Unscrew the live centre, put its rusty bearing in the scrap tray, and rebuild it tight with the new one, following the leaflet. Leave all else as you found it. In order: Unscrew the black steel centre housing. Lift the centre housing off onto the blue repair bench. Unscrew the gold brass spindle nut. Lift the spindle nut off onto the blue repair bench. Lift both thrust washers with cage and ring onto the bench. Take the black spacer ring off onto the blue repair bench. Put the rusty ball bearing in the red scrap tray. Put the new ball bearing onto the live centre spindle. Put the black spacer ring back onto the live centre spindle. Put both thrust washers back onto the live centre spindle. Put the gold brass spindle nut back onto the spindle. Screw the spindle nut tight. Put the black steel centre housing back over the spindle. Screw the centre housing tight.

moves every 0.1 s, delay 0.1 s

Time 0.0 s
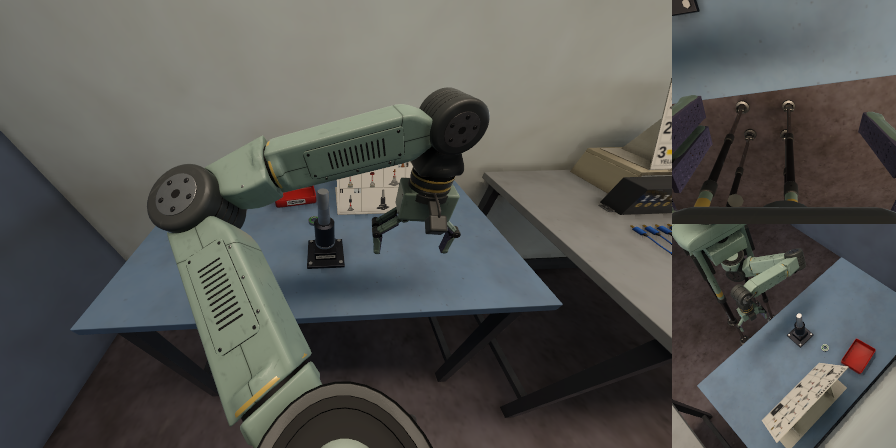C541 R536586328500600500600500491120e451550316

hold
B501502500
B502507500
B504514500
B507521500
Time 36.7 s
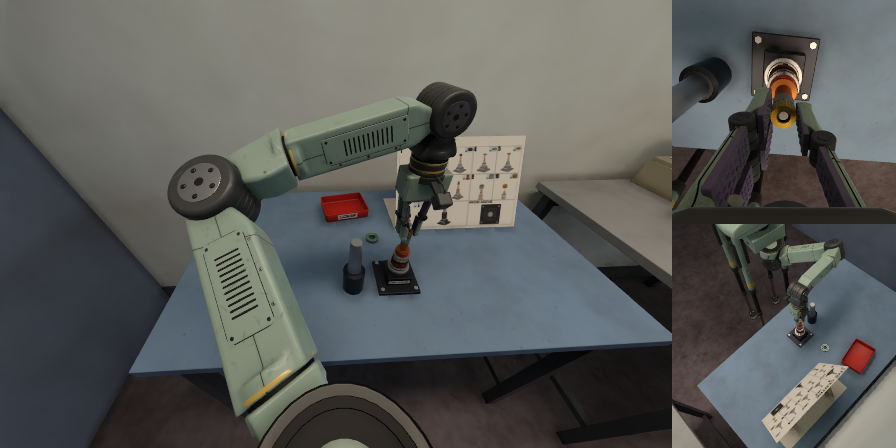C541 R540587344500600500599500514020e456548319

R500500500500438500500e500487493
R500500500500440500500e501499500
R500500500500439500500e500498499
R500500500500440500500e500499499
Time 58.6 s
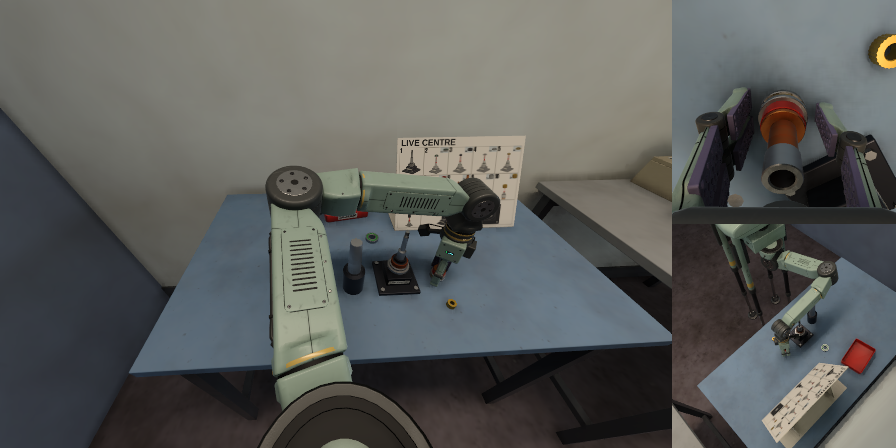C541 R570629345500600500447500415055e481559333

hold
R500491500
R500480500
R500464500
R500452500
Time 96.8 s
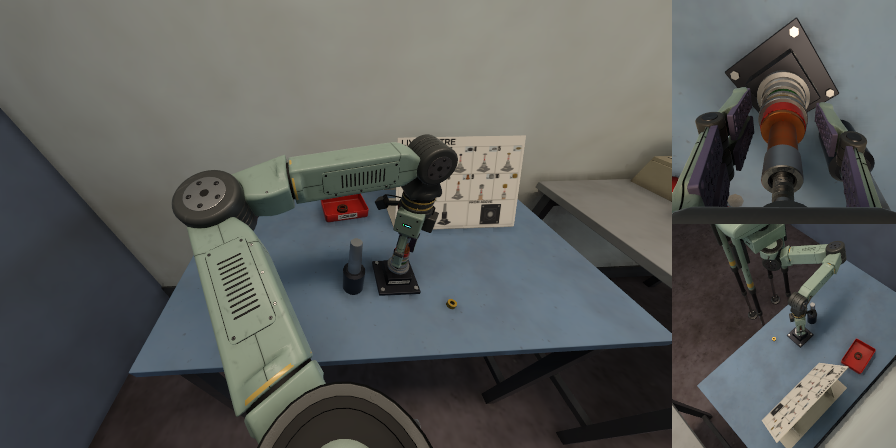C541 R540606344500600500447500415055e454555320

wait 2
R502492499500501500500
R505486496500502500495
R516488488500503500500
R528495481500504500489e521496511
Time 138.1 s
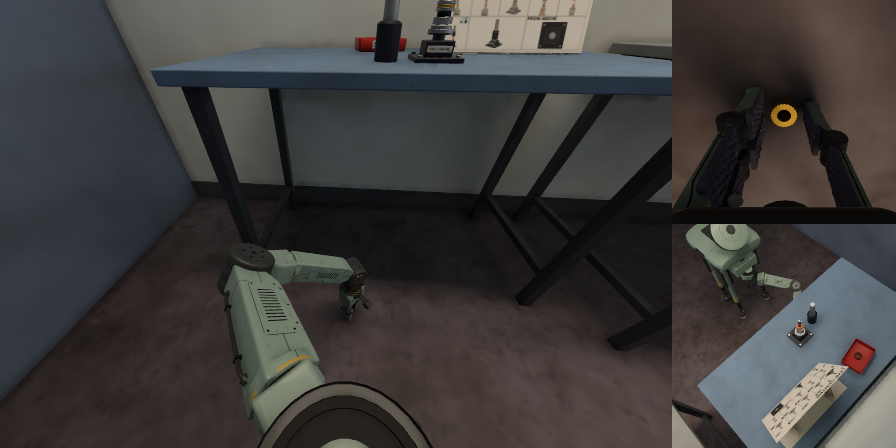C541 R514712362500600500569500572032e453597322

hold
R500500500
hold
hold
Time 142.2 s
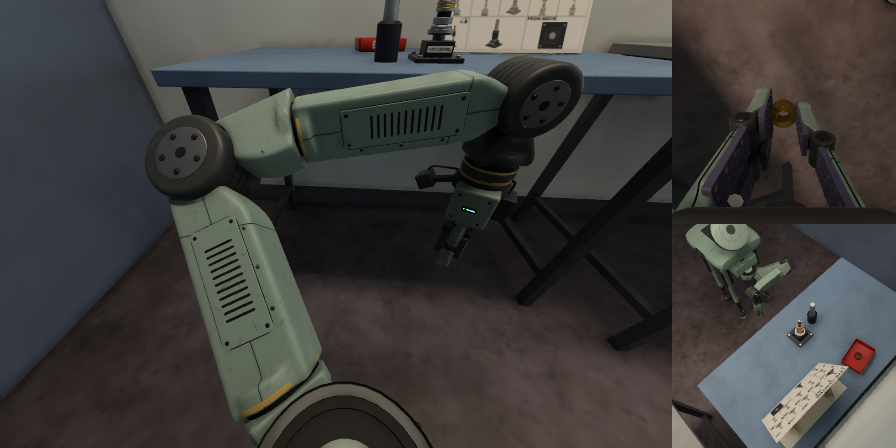C541 R549577318500600500444500417019e460534314

R500497500
R500493500e500494501
R500488500e500488501
R500483500e500482501
R500480500e500479500
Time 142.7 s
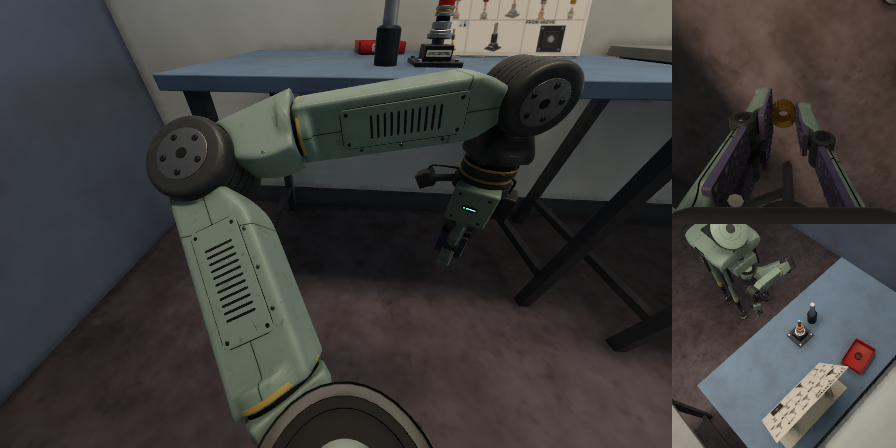C541 R549576318500600500444500417019e461534314

R500474500e501476499
R500473500e501477498
R500477500e501480499
R500482500e500481500
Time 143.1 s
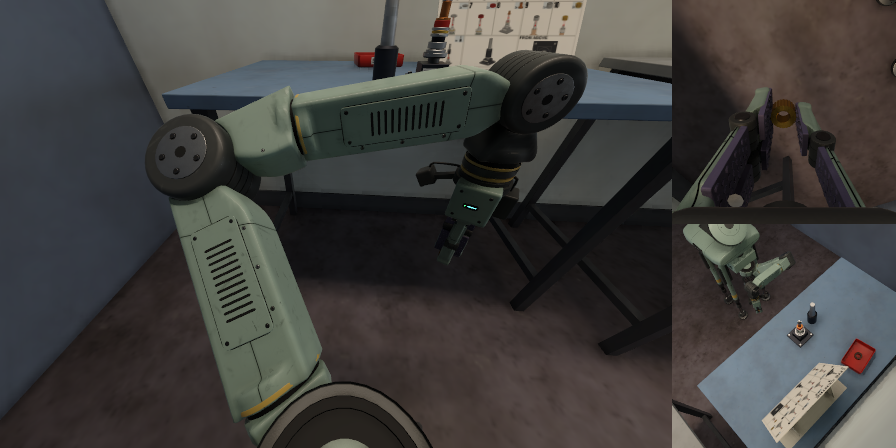C541 R549575318500600499444500417019e461534313

R500482500e500480501
R500478500e500478500
R500478500e500478500
R500478500e500478500
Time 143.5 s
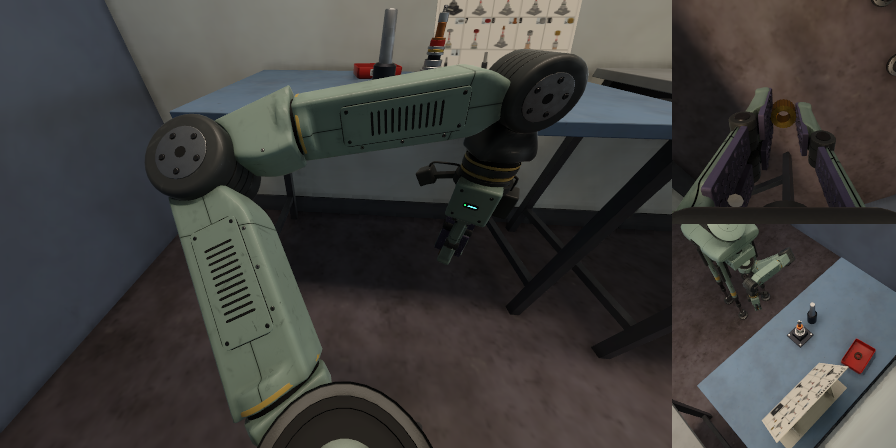C541 R549575318500600499444500417019e461532313

R500478500e500478500
R500479500e500479500
R500479500e500479500
R500479500e500479500
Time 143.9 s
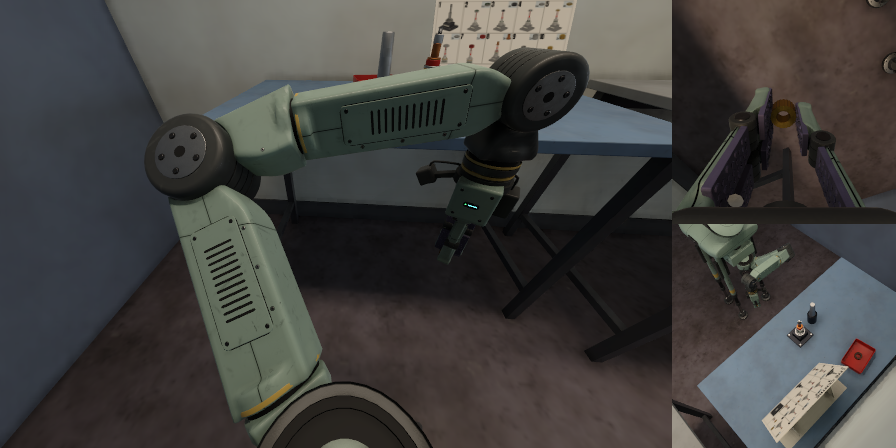C541 R549575318500600500444500417019e461532313

R500477500e500478500
R500478500e500478500
R500479500e500479500
R500481500e500480500
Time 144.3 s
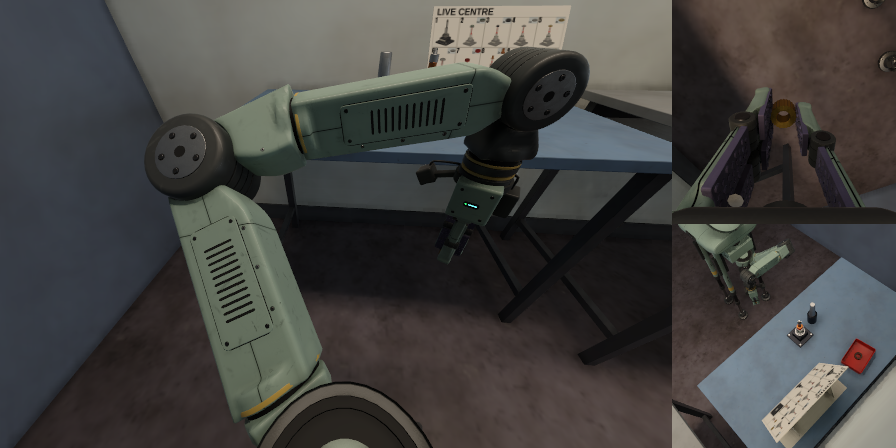C541 R549575318500600500444500417019e461534313

R500480500e500479500
R500479500e500478500
R500479500e500479500
R500479500e500479500
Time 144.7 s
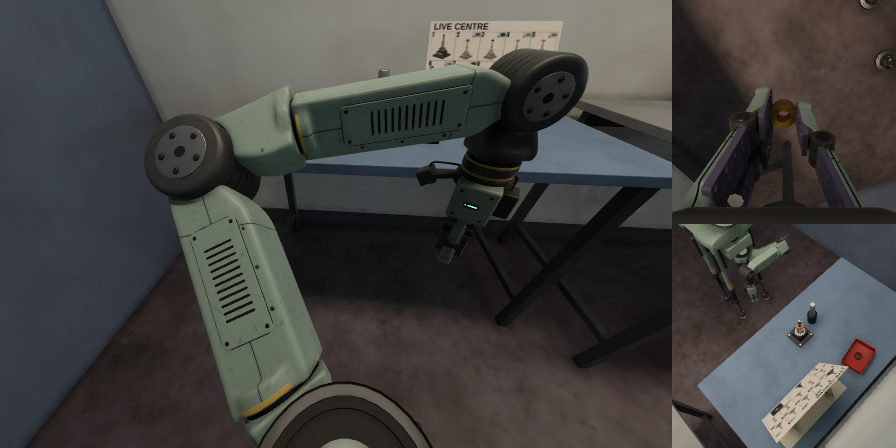C541 R549575318500600500444500417019e461534313

R500482500e500480501
R500486500e499482502
R500491500e500488501
R500496500
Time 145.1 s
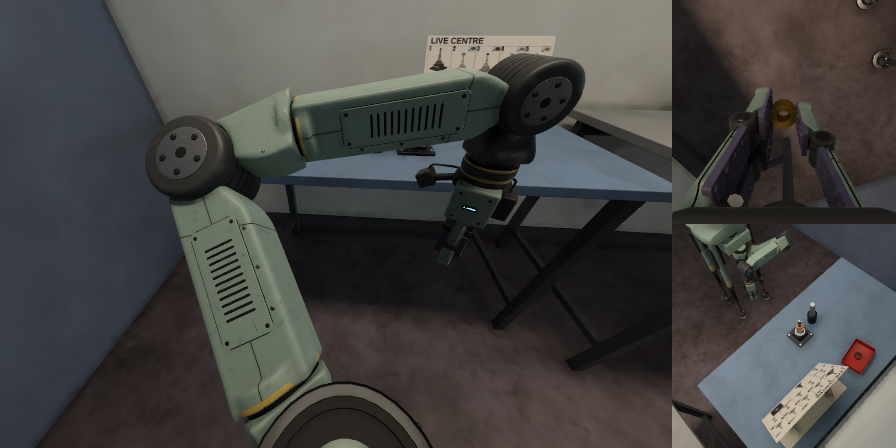C541 R549576318500600500444500417019e461533314

hold
hold
hold
hold
R500498500
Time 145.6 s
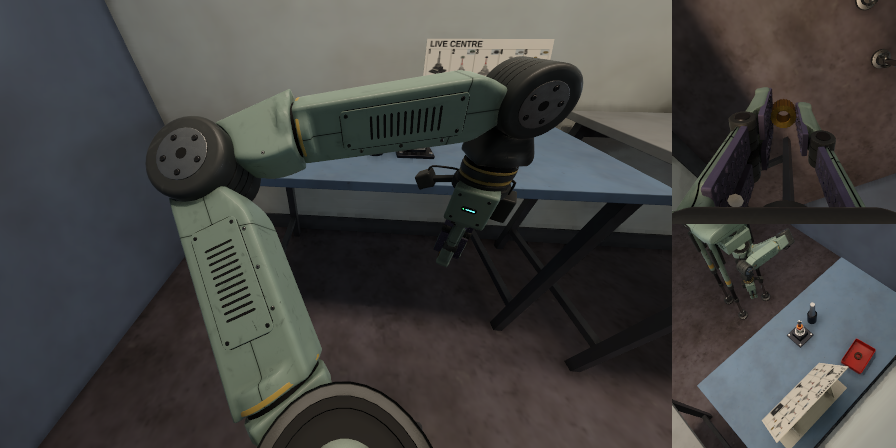C541 R549577318500600500444500417019e460534314

R500495500e500496500
R500491500e500491500
R500486500e500485500
R500481500e500481500
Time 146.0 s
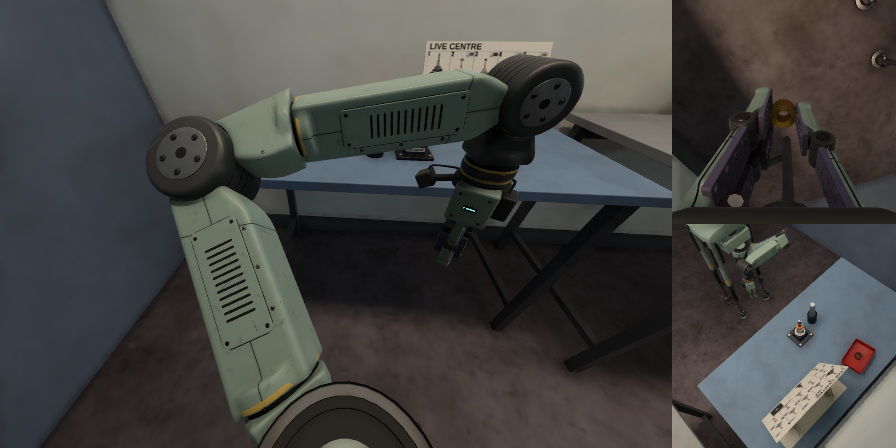C541 R549576318500600499444500417019e461535314

R500477500e500478500
R500474500e501476499
R500474500e501477499
R500478500e501479500
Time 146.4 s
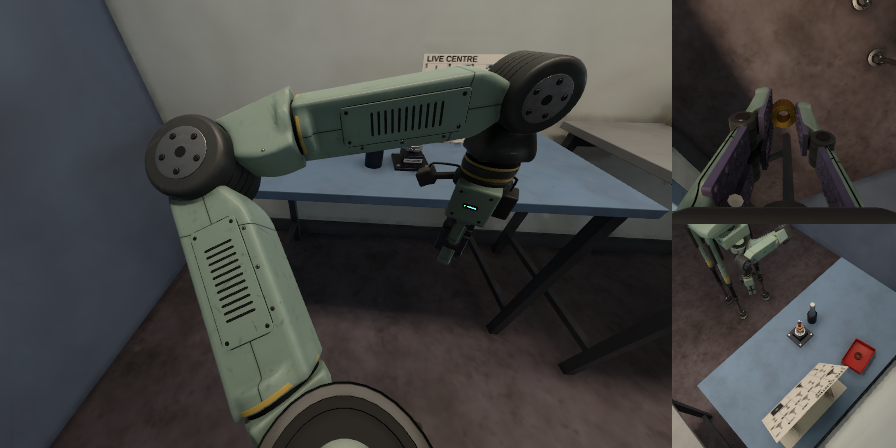C541 R549575318500600500444500417019e461535313

R500479500e500479500
R500479500e500479500
R500480500e500480500
R500479500e500479500
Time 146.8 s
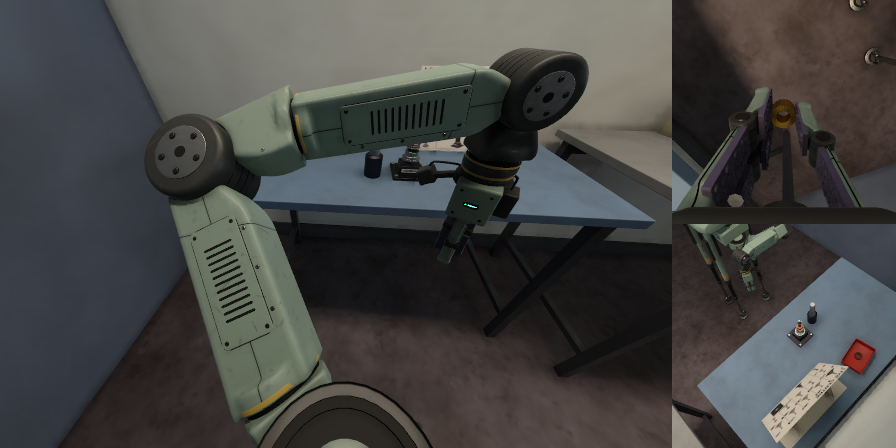C541 R549575318500600500444500417019e461535313

R500480500e500480500
R500480500e500480500
R500480500e500480500
R500480500e500480500
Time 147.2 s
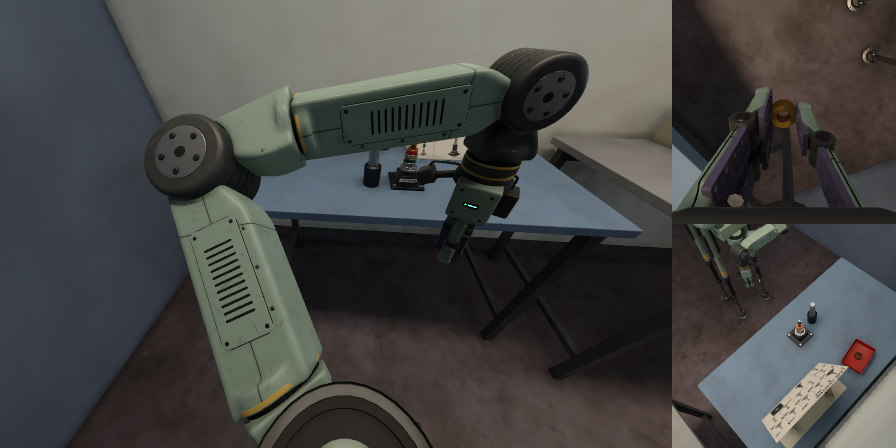C541 R549575318500600500444500417019e461535313

R500478500e500479500
R500480500e500480500
R501480500e500480500
R500480500e500480500
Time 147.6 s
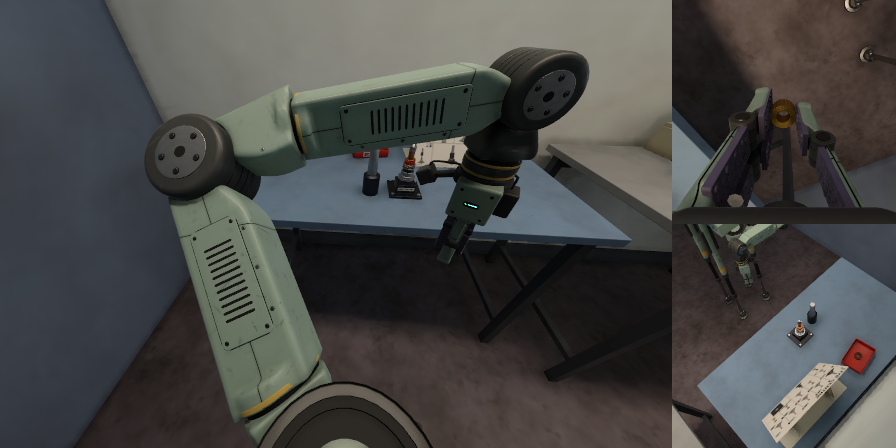C541 R549575318500600500444500417019e461535313

R500480500e500479500
R500480500e500479500
R500480500e500480500
R500480500e500480500
